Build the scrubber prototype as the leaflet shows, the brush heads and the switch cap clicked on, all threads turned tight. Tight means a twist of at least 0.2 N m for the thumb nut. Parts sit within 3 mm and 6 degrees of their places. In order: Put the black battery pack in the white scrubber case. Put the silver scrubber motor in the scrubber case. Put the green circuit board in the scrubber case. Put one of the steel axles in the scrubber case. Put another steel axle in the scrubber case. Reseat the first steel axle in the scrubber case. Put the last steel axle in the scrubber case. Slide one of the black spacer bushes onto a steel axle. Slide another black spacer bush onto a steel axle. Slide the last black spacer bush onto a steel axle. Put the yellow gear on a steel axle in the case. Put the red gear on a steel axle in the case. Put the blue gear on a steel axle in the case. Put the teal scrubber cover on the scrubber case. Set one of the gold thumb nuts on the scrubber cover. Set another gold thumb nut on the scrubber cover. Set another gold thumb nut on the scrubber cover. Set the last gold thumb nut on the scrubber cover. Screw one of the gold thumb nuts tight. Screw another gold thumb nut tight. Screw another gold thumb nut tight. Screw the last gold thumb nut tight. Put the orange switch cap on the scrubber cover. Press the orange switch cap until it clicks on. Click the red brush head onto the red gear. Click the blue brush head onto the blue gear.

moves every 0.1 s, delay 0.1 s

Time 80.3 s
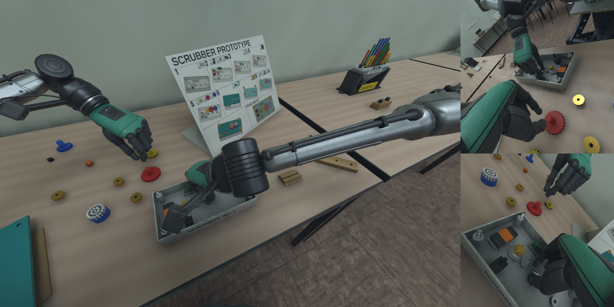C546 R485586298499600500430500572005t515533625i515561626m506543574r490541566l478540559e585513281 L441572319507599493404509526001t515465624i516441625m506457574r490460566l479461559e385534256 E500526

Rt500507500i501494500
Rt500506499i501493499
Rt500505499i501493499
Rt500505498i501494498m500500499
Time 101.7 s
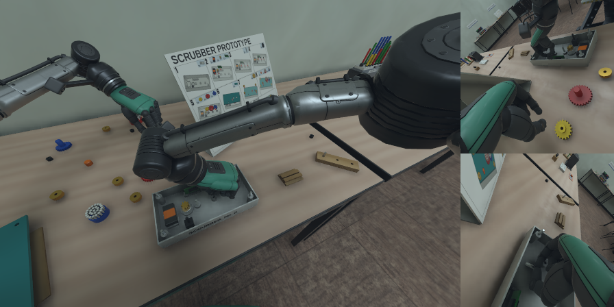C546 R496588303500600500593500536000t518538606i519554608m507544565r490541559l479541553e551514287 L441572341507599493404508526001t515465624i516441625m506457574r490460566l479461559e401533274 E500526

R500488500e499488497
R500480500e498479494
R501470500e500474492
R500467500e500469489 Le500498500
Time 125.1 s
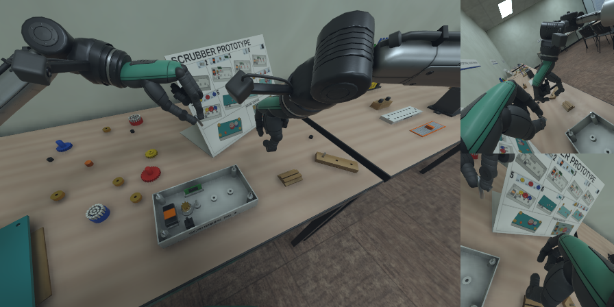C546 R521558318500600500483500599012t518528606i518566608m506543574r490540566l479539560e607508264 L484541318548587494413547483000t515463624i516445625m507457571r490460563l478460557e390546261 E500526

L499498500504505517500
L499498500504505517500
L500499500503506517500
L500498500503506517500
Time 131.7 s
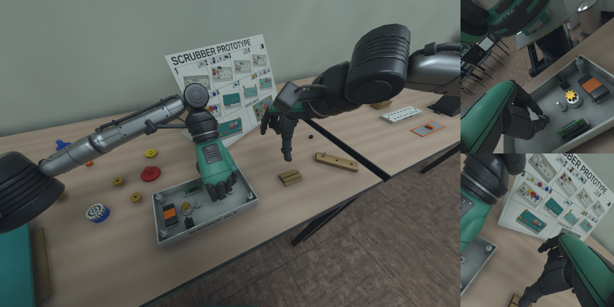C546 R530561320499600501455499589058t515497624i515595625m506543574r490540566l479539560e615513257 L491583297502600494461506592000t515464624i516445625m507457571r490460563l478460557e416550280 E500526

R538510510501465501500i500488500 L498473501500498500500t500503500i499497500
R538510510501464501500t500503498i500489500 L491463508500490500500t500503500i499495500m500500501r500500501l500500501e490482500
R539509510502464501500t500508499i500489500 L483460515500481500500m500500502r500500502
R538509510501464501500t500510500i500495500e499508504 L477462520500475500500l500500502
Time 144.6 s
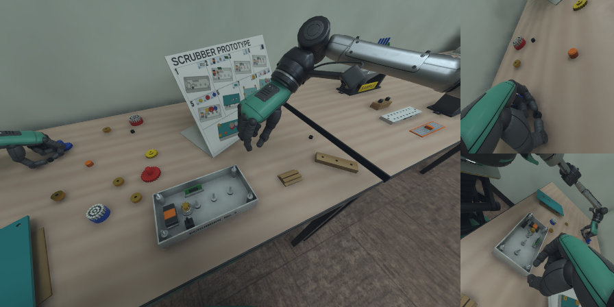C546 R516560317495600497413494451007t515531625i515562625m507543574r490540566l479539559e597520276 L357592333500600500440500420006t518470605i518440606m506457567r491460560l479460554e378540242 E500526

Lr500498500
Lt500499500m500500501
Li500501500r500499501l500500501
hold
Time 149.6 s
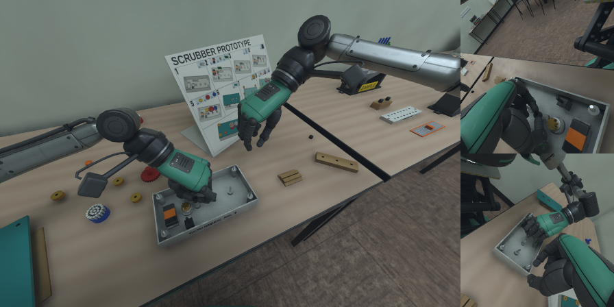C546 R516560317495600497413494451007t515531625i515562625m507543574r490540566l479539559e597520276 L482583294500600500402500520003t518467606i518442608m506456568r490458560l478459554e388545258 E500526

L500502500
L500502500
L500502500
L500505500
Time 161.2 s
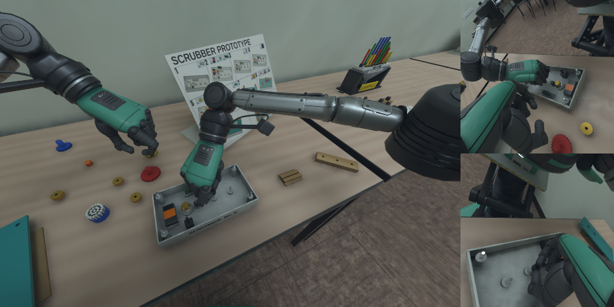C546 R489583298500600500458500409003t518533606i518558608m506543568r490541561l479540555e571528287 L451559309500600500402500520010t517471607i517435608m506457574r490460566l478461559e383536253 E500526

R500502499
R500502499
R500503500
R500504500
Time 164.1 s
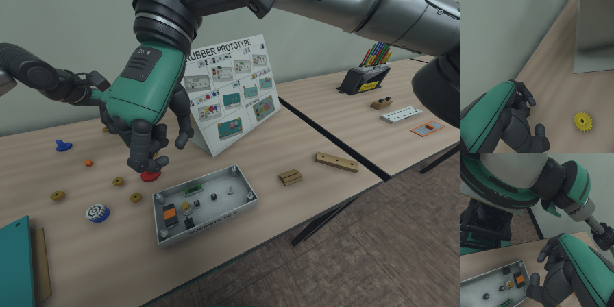C546 R479536287500600500458500409010t518529606i517565608m506543574r490540566l478539559e562506284 L422568347501600500495500400021t516478606i517427608m506457574r490460566l478461559e381534249 E500526

R491467490e486484494 L481506526501465501500
R495484495 L481511526500465501500
L481514527500466501500
L483527523500470501500
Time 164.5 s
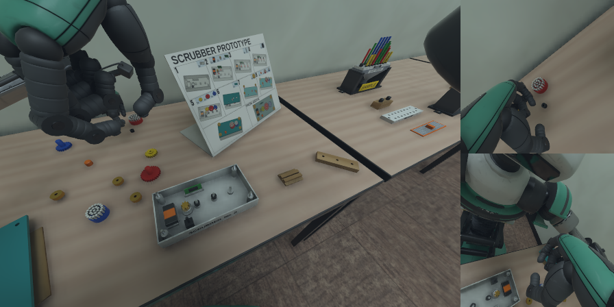C546 R475522283500600500458500409010t518529606i517565608m506543574r490540566l478539560e556499282 L413571359501600500544500410021t516478606i517428608m506457574r490460566l478461559e387535259 E500526

L486534518500476502500
L491532511500485502500
L497524505500493501500
L500515501
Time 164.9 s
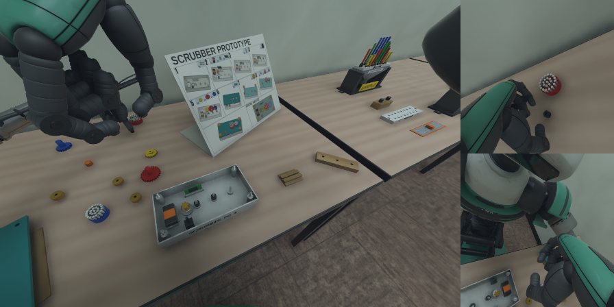C546 R474522283500600500458500409010t518529606i517565608m506543574r490540566l478539560e556500282 L407583366500600500572500430021t516478606i517428608m506457574r490460566l478461559e395540268 E500526

L500508500500499500500
hold
L500501499
hold
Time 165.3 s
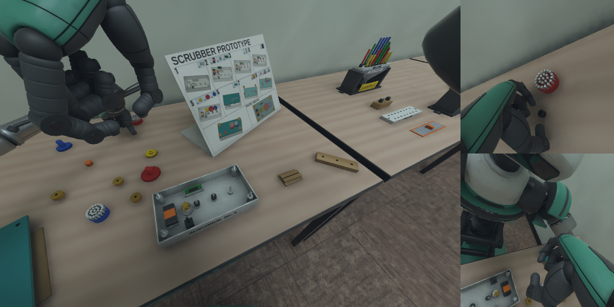C546 R474522283500600500458500409010t518529606i517565608m506543574r490540566l478539560e556500282 L407588367500600500574500432021t516478606i517428608m506457574r490460566l478461559e396541269 E500526

hold
hold
L500504502t501496500i501505500
L499509504
L499510503t501496500i501505500
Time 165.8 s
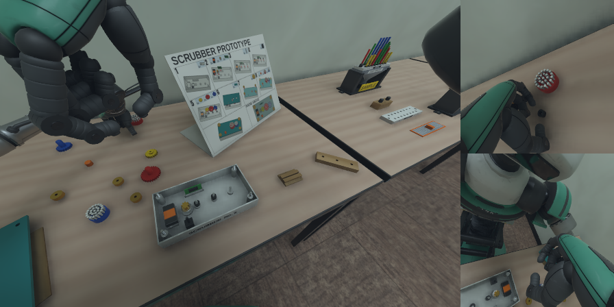C546 R474522283500600500458500409010t518529606i517565608m506543574r490540566l478539560e556500282 L407588367500600500574500432019t516477606i517429608m506457574r490460566l478461559e397542269 E500526

L499508501i500502500
L500505500
Lt500501500i500503500m500500499
Lt500498499i501505499m500500497r500500498l501500498
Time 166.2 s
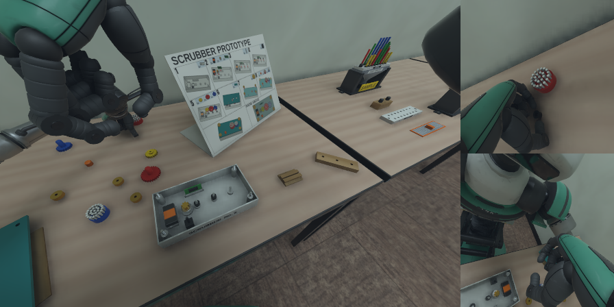C546 R474522283500600500458500409010t518529606i517565608m506543574r490540566l478539560e556500282 L406591368500600500574500432013t517473606i518434607m506457574r490460566l478461559e397543269 E500526

Lt500496498i501506498m500500497r500500497
Lt500499500i499497501m500500501r500500501l500500501
Lt500501501r500500502
Lt500499502i499500503
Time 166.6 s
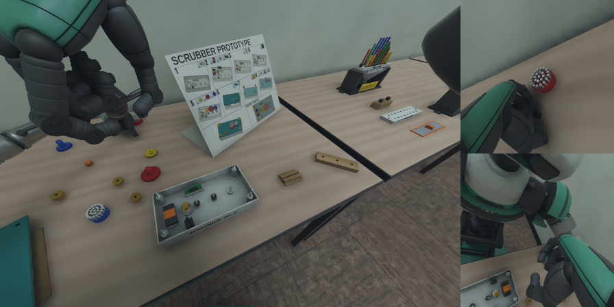C546 R474522283500600500458500409010t518529606i517565608m506543574r490540566l478539560e556500282 L406592368500600500574500432008t517471605i518438606m506457572r490460564l479461558e397543269 E500526

L499501500t500496501i500503502
L499500500i500504501m500500501
Lt500495500i500505501
Lt500497500i500505500
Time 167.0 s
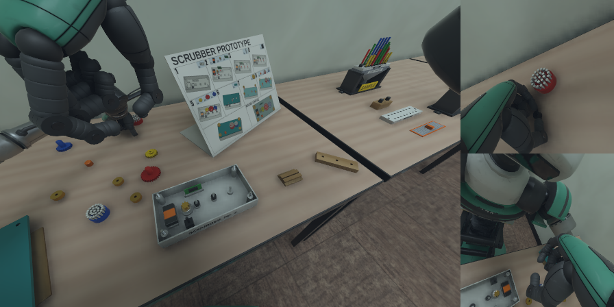C546 R474522283500600500458500409010t518529606i517565608m506543574r490540566l478539560e556500282 L406591368500600500574500432006t517469606i518438608m506457574r490460566l478461559e397543269 E500526

Li500505500
Lt500501499i500501499
Li500501499m500500498r500499498l501500498
Lt500498499i500503499m500500497r500500497
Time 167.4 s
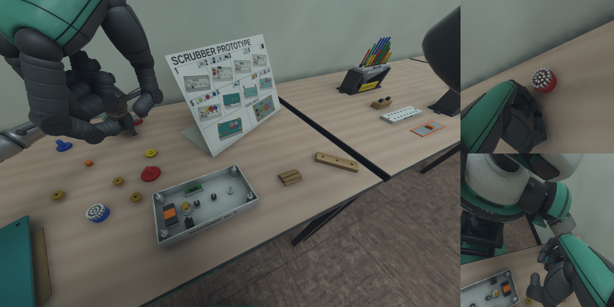C546 R474522283500600500458500409010t518529606i517565608m506543574r490540566l478539560e556500282 L406591368500600500574500432003t517467607i518441608m506457574r490460566l478461559e397543269 E500526

Lm500500497r500500497l500500497
Li500502500m500500497r500500497
L500498499m500500497l500499498
L501484499500501500500t501497499r500499498
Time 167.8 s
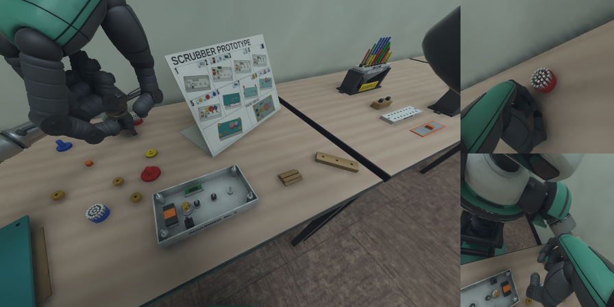C546 R474522283500600500458500409010t518529606i517565608m506543574r490540566l478539560e556500282 L406591368500600500574500432002t517467606i518442608m506457571r490460562l479460556e397543269 E500526

L503467498500503500500i501503499e495486499
L513455491500513500500e488482492
L523456484500524500500
L531470478500531500500
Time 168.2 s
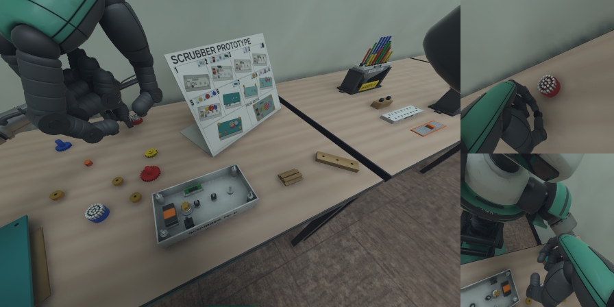C546 R474522283500600500458500409010t518529606i517565608m506543574r490540566l478539560e556500282 L409580366500600500568500427002t518467606i519442608m507457569r490459561l479459555e395538267 E500526

L534486476500534500500
L536496476499536499500
L536499476499537499500
L536500475500537499500
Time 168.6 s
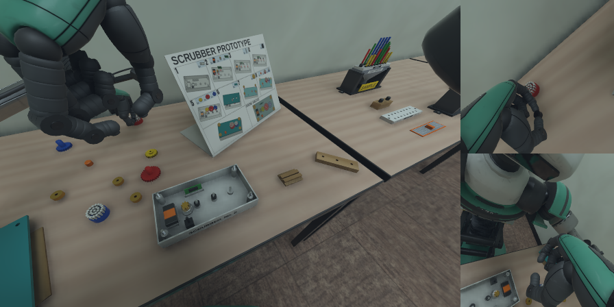C546 R474522283500600500458500409010t518529606i517565608m506543574r490540566l478539560e556500282 L422572357499600500527500404002t518467606i519442608m507457569r490459561l479459555e387537259 E500526

L537500475500536499500e491498487
L537500475500536499500e494497491
L536500476500536499500
L536499476500536499500
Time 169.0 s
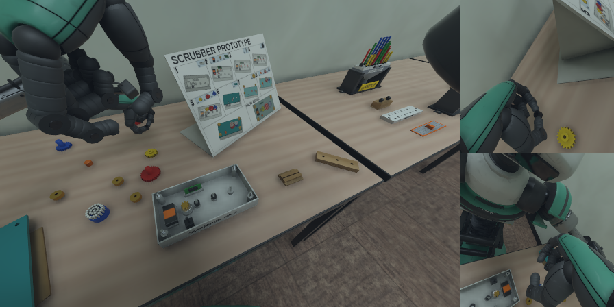C546 R475522283500600500458500409010t518529606i517565608m506543574r490540566l478539560e556500282 L437572347499600500475500403002t518467606i519442608m507457569r490459561l479459555e384536254 E500526

L536500476499537499500
L536500476499537499500
L536500476500536499500
L537500475500536499500
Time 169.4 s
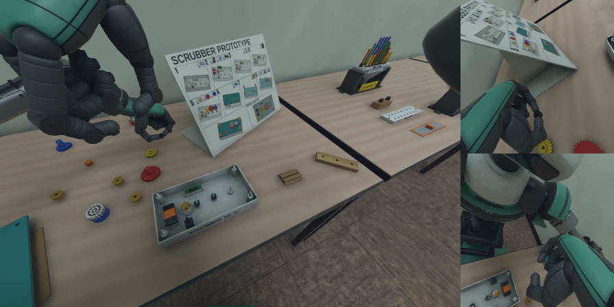C546 R474522283500600500458500409010t518529606i517565608m506543574r490540566l478539560e556500282 L452571337499600500430500429002t518467606i519442608m507457569r490459561l479459555e384538255 E500526

L536500476500536499500e513504517
L536500476499536499500e516504520
L536500476499536500500e519505522
L536500476500536500500e522506524
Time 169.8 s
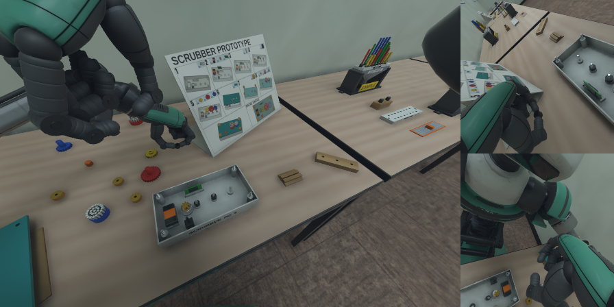C546 R474522283500600500458500409010t518529606i517565608m506543574r490540566l478539560e556500282 L467572326500600500404500473002t518467606i519442608m506457569r490459561l479459555e389540261 E500526

L536499476500536499500
L535500476499536499500
L535499476500536500500
L536499476500535500500
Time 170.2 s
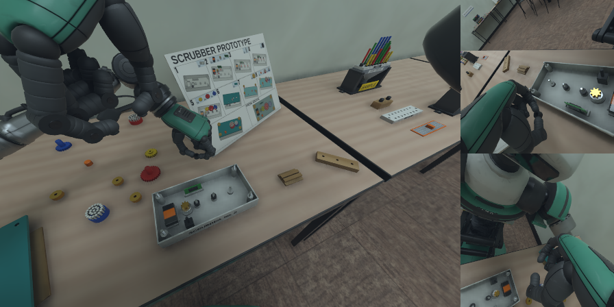C546 R474522283500600500458500409010t518529606i517565608m506543574r490540566l478539560e556500282 L482572316500600500403500526002t518467606i519442608m507457569r490459561l479459555e400542271 E500526

L535501476500535500500e538500523
L533509477500533500500e537501519
L529516480500529500500
L519521487499519500500
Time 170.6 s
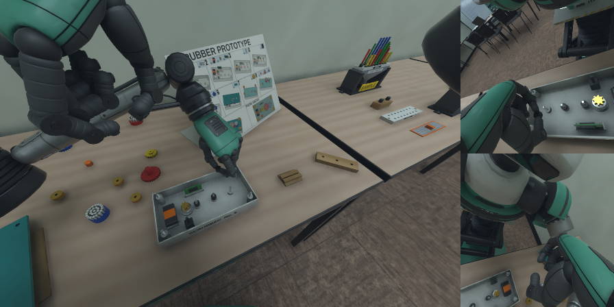C546 R474522283500600500458500409010t518529606i517565608m506543574r490540566l478539560e556500282 L497573306500600500428500570002t518467606i519442608m507457569r490459561l479459555e415544281 E500526

L509520494500509500500
L502515498
L500509499
hold
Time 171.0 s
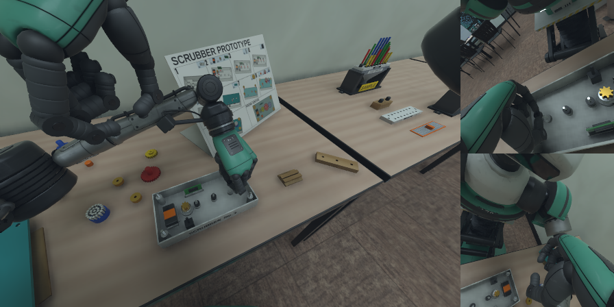C546 R474522283500600500458500409010t518529606i517565608m506543574r490540566l478539560e556500282 L502581303500600500442500582002t518467606i519442608m507457569r490459561l479459555e422547283 E500526

L500501500
hold
L500500500
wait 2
L501501499
L502502499
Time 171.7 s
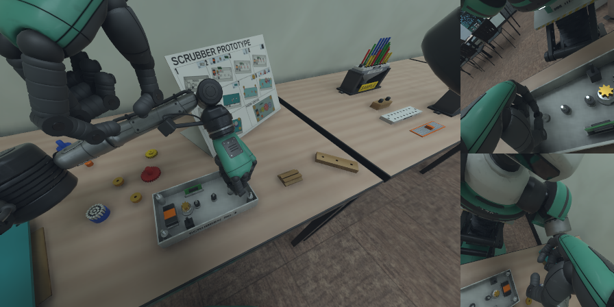C546 R474522283500600500458500409010t518529606i517565608m506543574r490540566l478539560e556500282 L502583303500600500442500581002t518467606i519442608m507457569r490459561l479459555e422548283 E500526

hold
L501501500
hold
hold
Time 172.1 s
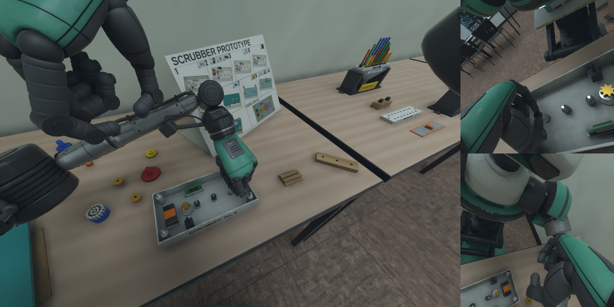C546 R474522283500600500458500409010t518529606i517565608m506543574r490540566l478539560e556500282 L503583303500600500442500581002t518467606i519442608m507457569r490459561l479459555e422548283 E500526

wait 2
L499500500
L499501500
L500502500
hold
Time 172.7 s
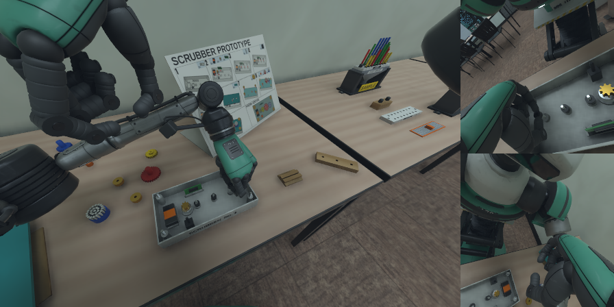C546 R474522283500600500458500409010t518529606i517565608m506543574r490540566l478539560e556500282 L503584303500600500442500581002t518467606i519442608m507457569r490459561l479459555e422548282 E500526

L500502499
L500504499
L500507500
L500507500
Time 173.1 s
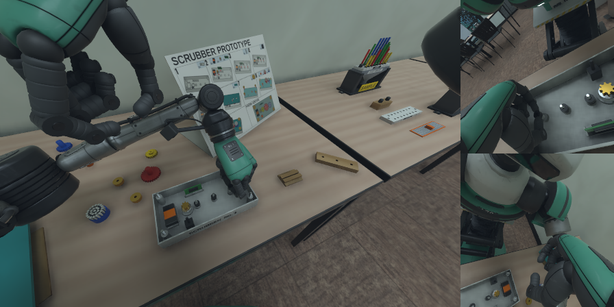C546 R474522283500600500458500409010t518529606i517565608m506543574r490540566l478539560e556500282 L503585303500600500442500581002t518467606i519442608m507457569r490459561l479459555e422549282 E500526

L500507499
L500505499
L500503500
hold
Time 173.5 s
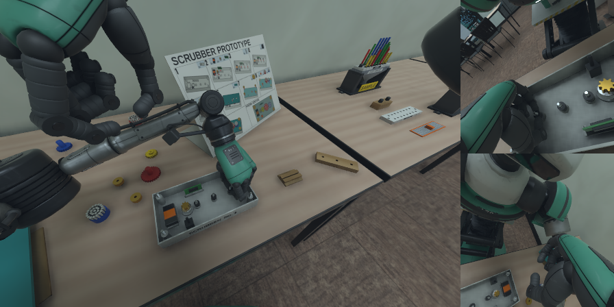C546 R474522283500600500458500409010t518529606i517565608m506543574r490540566l478539560e556500282 L503588303500600500442500581002t518467606i519442608m507457569r490459561l479459555e422550282 E500526

hold
hold
Lt500499499i500501499
Lt500499500i500501500
Lt500501500i500499500
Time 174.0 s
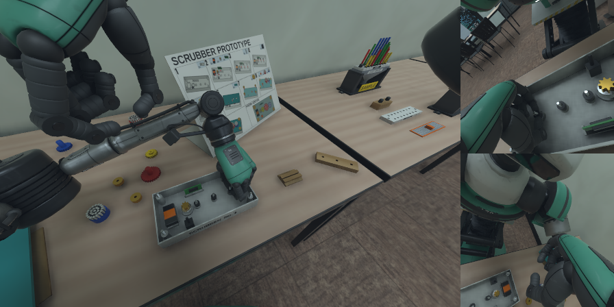C546 R474522283500600500458500409010t518529606i517565608m506543574r490540566l478539560e556500282 L503588303500600500442500581002t518467606i519442608m507457569r490459561l479459555e422550282 E500526

Lt500502500i500498500
Lt500503500i500498500
Lt500503500i500497500
Lt499508500i499491500m500500502r500500502l500500501
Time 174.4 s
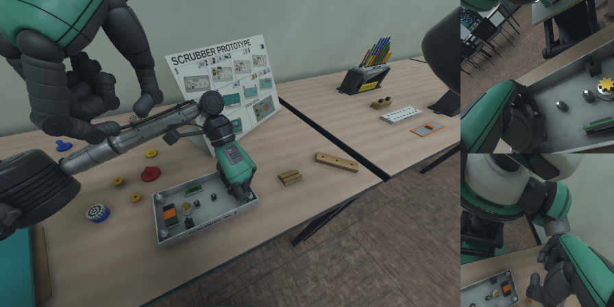C546 R474522283500600500458500409010t518529606i517565608m506543574r490540566l478539560e556500282 L503588303500600500442500581005t518469606i519440608m506457569r490459561l479459555e422550282 E500526

Lt499512501i498486499m500500504l500500502
Lt498513502i498486499m500500504r500500503
Lt498507500m500500503l500500502
Lt498503499r500500502
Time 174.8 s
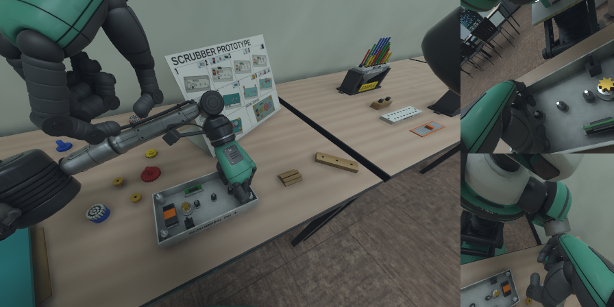C546 R474522283500600500458500409010t518529606i517565608m506543574r490540566l478539560e556500282 L503588303500600500442500581024t517481608i517426608m506457572r490459563l478459557e422550282 E500526

Lt498502499i499498500r500500502
Lt500502499l500501501
Lt500503500
hold
Li499498501l501501501
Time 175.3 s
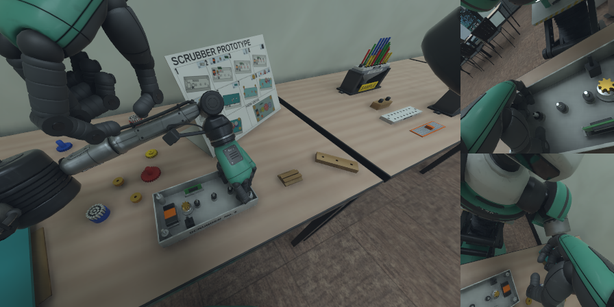C546 R474522283500600500458500409010t518529606i517565608m506543574r490540566l478539560e556500282 L503588303500600500442500581026t515482607i516424607m506457574r490459566l478460559e422550282 E500526

L499490500t500504500
L498474501500500500500e498487503
L488463507500497500500i500499500e491482502
L471463515500492500500t501500499i500500499e480482497
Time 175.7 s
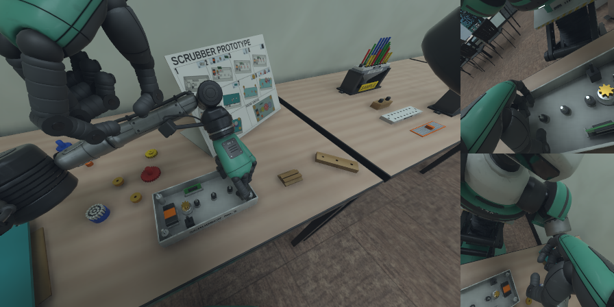C546 R474522283500600500458500409010t518529606i517565608m506543574r490540566l478539560e556500282 L502581303500600500442500581030t515485607i516422608m506457574r490459566l479461560e422548282 E500526

L455472523500488500500t500499499i500501499
L446485529500485500500t500499500
L443496531500484500500
L442500531500484500500e473495483
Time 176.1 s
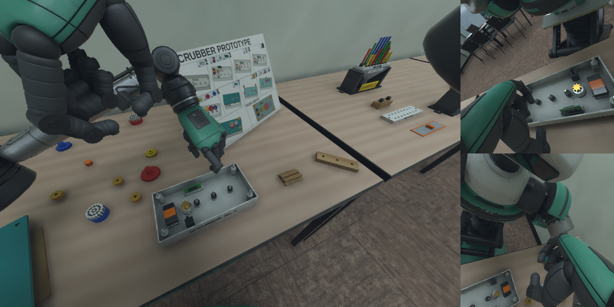C546 R474522283500600500458500409010t518529606i517565608m506543574r490540566l478539560e556500282 L483571313500600500428500569029t516484607i516423607m506457574r490459566l479461560e411542279 E500526

L442500531500484501500e477493485
L441499531500484501500e481493487
L442502531500485501500e486496490
L442504532500485500500e490495493
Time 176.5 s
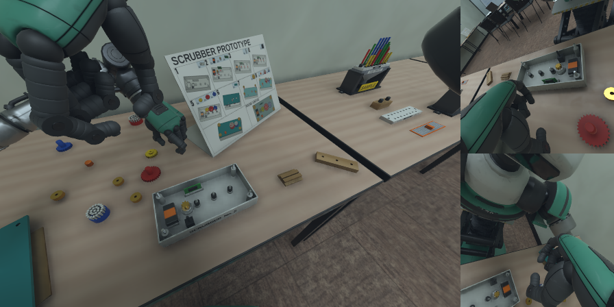C546 R475522283500600500458500409010t518529606i517565608m506543574r490540566l478539560e556500282 L458572327500600500414500550029t516484607i516423607m506457574r490459566l479461560e401541272 E500526

L449513528500486500500
L460526521501489501500
L475533513501493501500
L489529507
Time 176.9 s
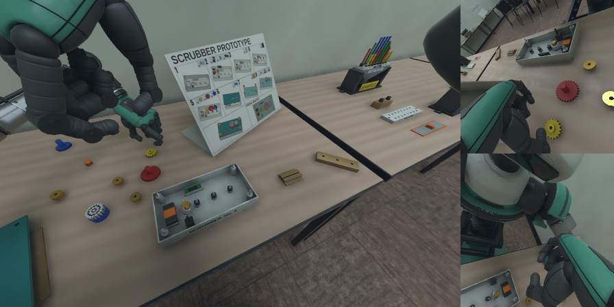C546 R475522283500600500458500409010t518529606i517565608m506543574r490540566l478539560e556500282 L438579337501600500406501534029t516484607i516423607m506457574r490459566l479461560e398540270 E500526

L497519502
L500511500
L500505500
L500502500
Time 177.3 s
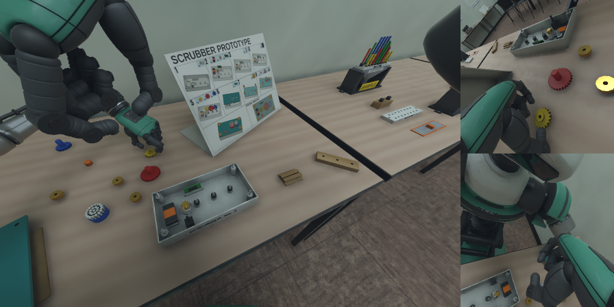C546 R474522283500600500458500409010t518529606i517565608m506543574r490540566l478539560e556500282 L437587338500600500405500532029t516484607i516423607m506457574r490459566l479461560e398543269 E500526

hold
hold
L501500499500499500500
hold
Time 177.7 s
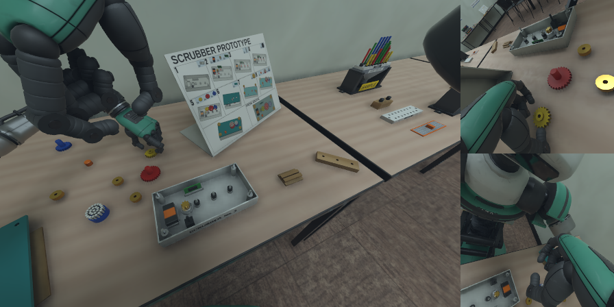C546 R474522283500600500458500409010t518529606i517565608m506543574r490540566l478539560e556500282 L437587338500600500405500532029t516484607i516423607m506457574r490459566l479461560e398544269 E500526

hold
L500500501500495500500
L499502502500491500500
L499505501500493500500
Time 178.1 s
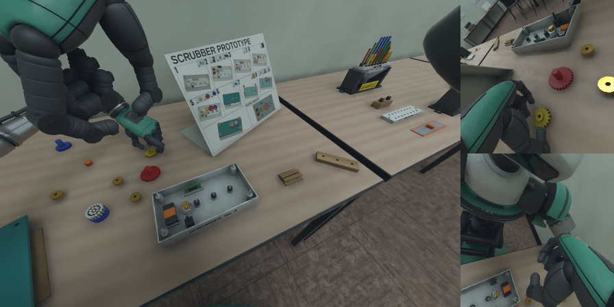C546 R474522283500600500458500409010t518529606i517565608m506543574r490540566l478539560e556500282 L437587339500600500404500527029t516484607i516423607m506457574r490459566l479461560e397544269 E500526

L499508500500497500500
L500508500
L500508500500499500500
L500506500
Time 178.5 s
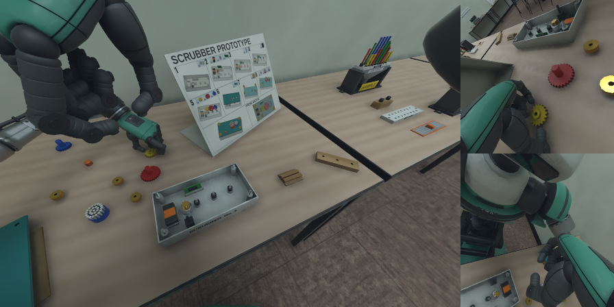C546 R474522283500600500458500409010t518529606i517565608m506543574r490540566l478539560e556500282 L436591339500600500403500523029t516484607i516423607m506457574r490459566l479461560e396545268 E500526

L500503499
hold
Lt501500500
hold
hold
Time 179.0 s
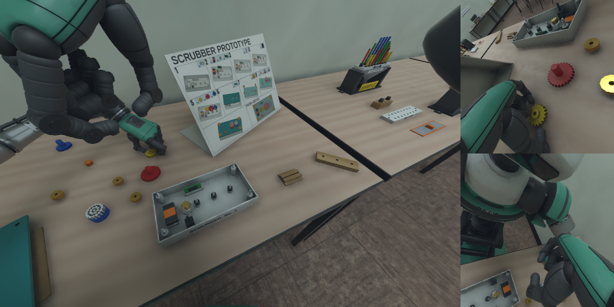C546 R474522283500600500458500409010t518529606i517565608m506543574r490540566l478539560e556500282 L436591339500600500402500522028t515484607i516423607m506457574r490459566l479461560e396546267 E500526

L500501499t501495499i500505500
L500499499
Lt501495500i500505501
Lt501497500i501505500
Li501505500
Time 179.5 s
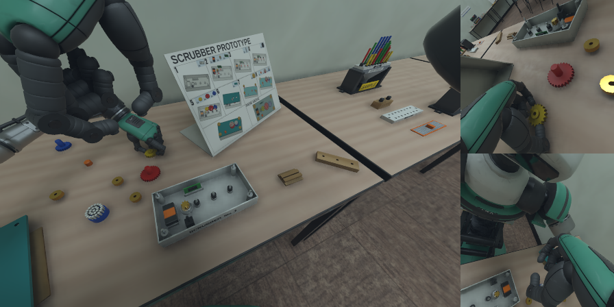C546 R475522283500600500458500409010t518529606i517565608m506543574r490540566l478539560e556500282 L436591339500600500403500522021t516478606i517428608m506457574r490459566l479461560e396546267 E500526

L500499500i500505500
Lt500502500i500501500
Lt499500500i500502499m500500498r500500498l500500498
Lm500500497r500500497l500500497
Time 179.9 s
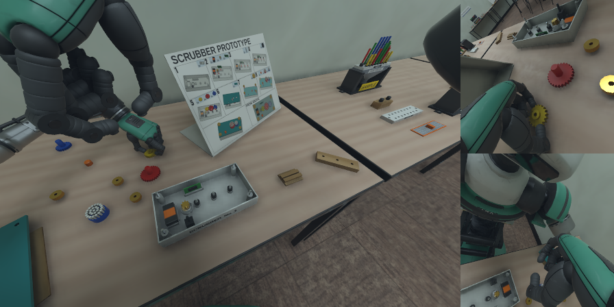C546 R474522283500600500458500409010t518529606i517565608m506543574r490540566l478539560e556500282 L436591339500600500403500522020t517479606i517431608m506457574r490459566l479461560e396545267 E500526

Lt500496499i501503499m500500497
L500497500m500500497r499500497l501500497
L501482499m500500497r499500497
L503466497i500504499m500500497l500499498e496486499
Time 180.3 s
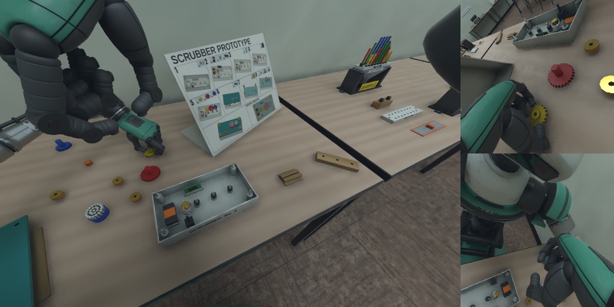C546 R474522283500600500458500409010t518529606i517565608m506543574r490540566l478539560e556500282 L436590339500600500403500522018t517477606i518432608m507457569r490460562l479461556e396545267 E500526

L513456486m500499498r500499498e491484494
L526456474500499500500m500499498l500499499e487487489
L537471462500498500500
L544487455499498500500
